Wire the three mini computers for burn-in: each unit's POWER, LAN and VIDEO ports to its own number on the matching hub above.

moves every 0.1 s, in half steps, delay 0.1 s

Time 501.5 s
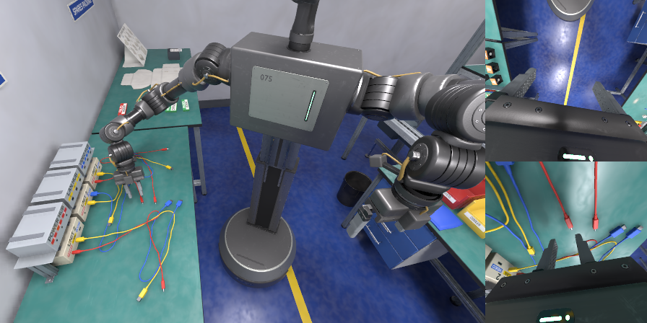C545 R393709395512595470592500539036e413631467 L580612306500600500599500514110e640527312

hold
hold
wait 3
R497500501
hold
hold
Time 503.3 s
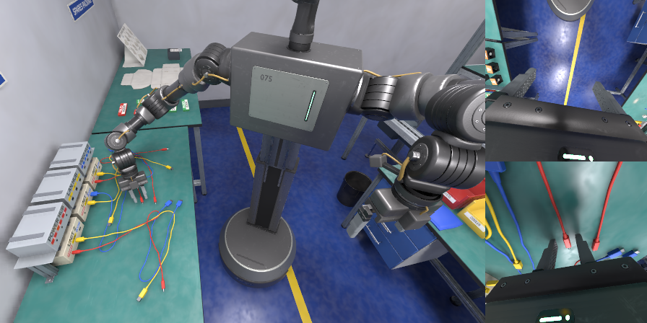C545 R393721397516595472587500549036e414633463 L581612306500600500599500514110e640527312

R500500500500500500464
hold
hold
hold
hold
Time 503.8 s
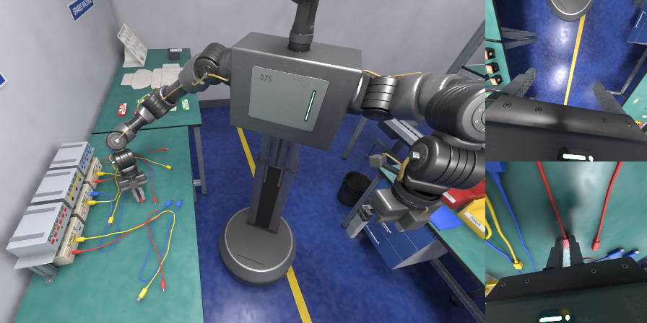C545 R393721397516594472587500549010e414633463 L580612306500600500599500514110e640527312

hold
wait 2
R500492500
R500476500
R493462496500510500500
R482456491500524500500
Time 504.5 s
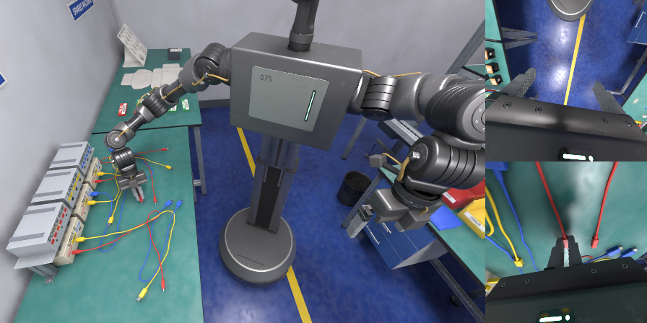C545 R393718397516595472587500549010e413633464 L580612306500600500599500514110e640527312

R470458484500544500500
R457462478500562500500
R450470474500574500500
R447478472500578500500
R444486473500578500500e515528476
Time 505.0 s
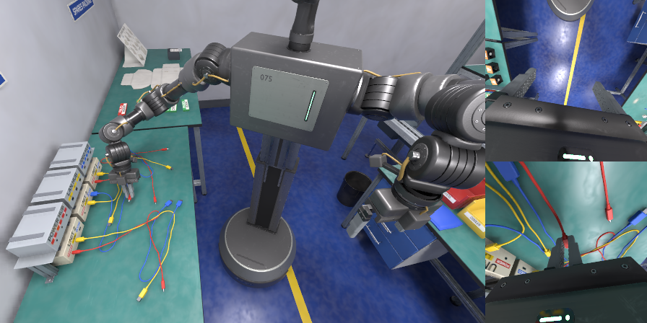C545 R384709392502595468600500505010e413632466 L580612306500600500599500514110e640527312

R444492473500576500500
R444498473500576500500
R442500472500578500500
R441504474500578500500
R443508475501578503500
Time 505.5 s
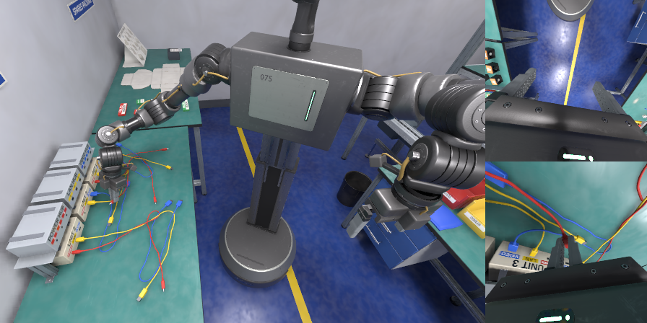C545 R370708386482595473582499443010e416638458 L580612306500600500599500514110e640527312

R443512475501578503500
R447518477502578501500
R448522478500570500500
R453526478500556500500
R458526481499536502500
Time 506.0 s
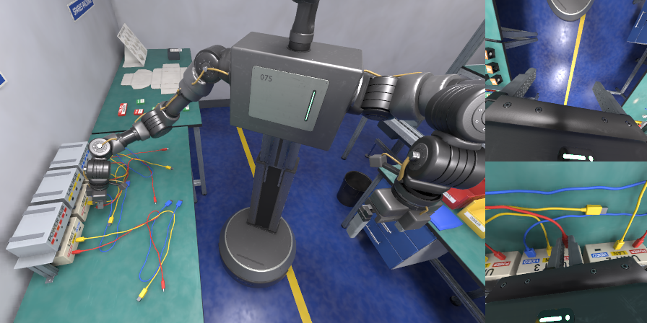C545 R355713380470595490529500404010e416643438 L580612306500600500599500513110e640527312

R464522483501518503500
R474518489
hold
hold
R500498500
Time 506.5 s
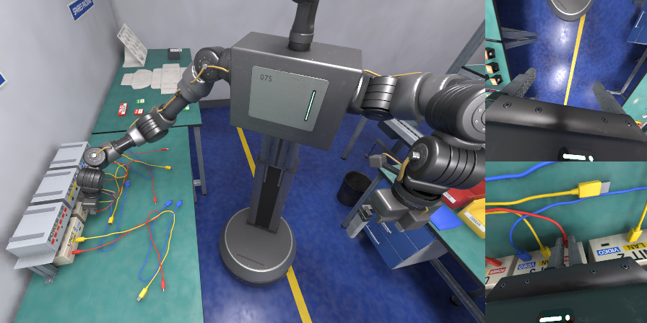C545 R350716377468595493521500402010e415642432 L580612306500600500599500514110e640527312

hold
R498500499
R495500497
R487500495
R484498496
R484498496
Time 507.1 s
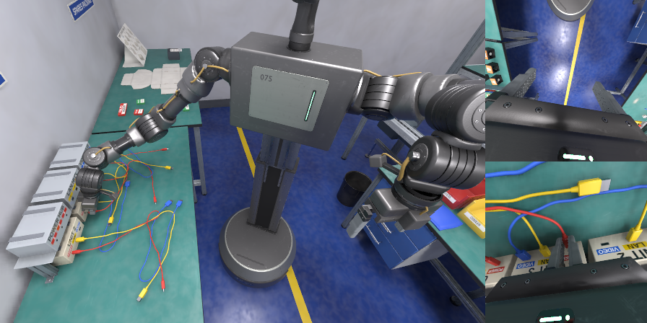C545 R349716377468595493521500402010e414641431 L580612306500600500599500514110e640527312

R484500496
R479500496
R474500493498500504500
R470500493497500505500
R470500493
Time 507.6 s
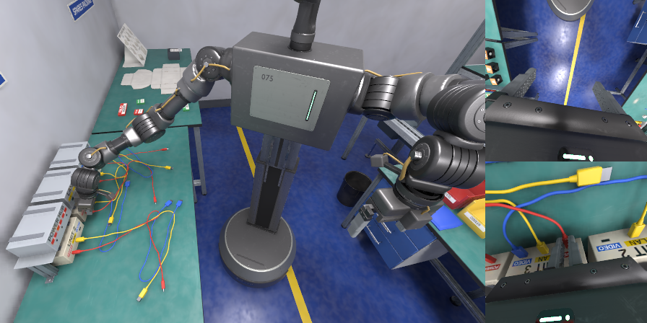C545 R346716376469595494522501402010e412639428 L581612306500600500599500514110e640527312

R479498496
R490500497498502504500
R500500500499500502500
R502500501
hold
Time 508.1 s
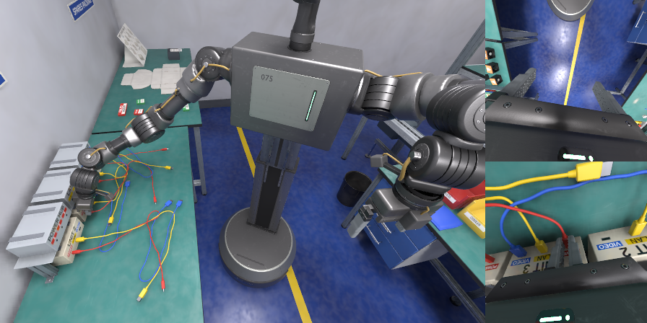C545 R345716376468595493522500402010e412639428 L581612306500600500599500514110e640527312

hold
hold
hold
R503500499500500500526
hold
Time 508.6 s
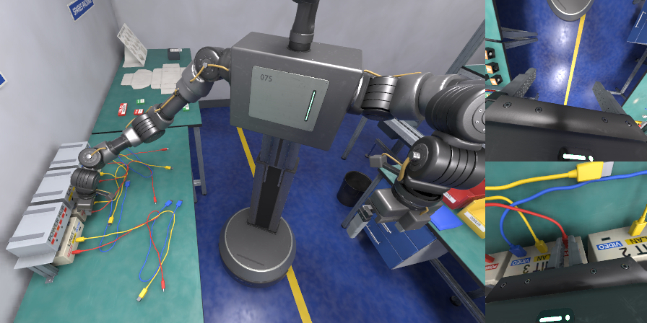C545 R345716376468594493522500402010e412640429 L580612305500600500599500514110e640527312

hold
hold
hold
hold
R499492502
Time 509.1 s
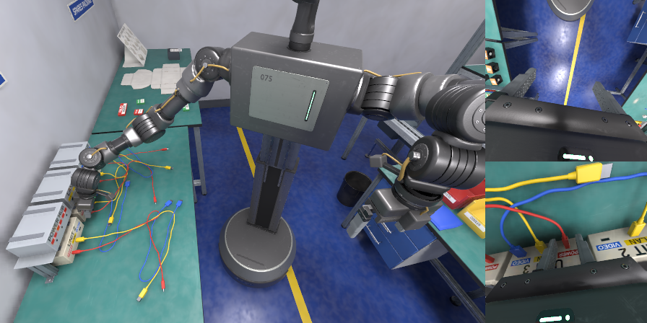C545 R346716376468594493522500402036e413640429 L580612306500600500599500514110e640527312

R504478502
R506468519500504500500
R509464548500508500500
R503468576499512502500
R497476597498516504500
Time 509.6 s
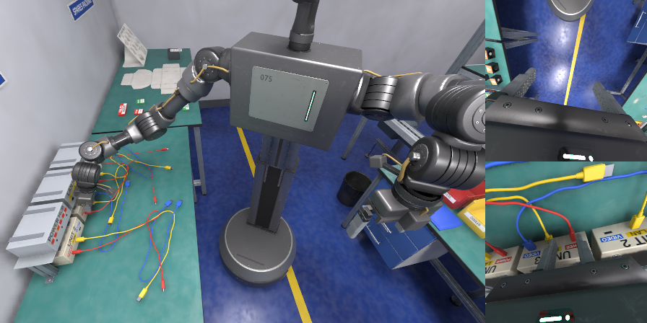C545 R347710382467594494519500402036e413641434 L580612305500600500599500514110e640527312

R490486614500518504500
R486492623500520504500
R481494628501522503500
R479498631501522503500
R478500633500522504500
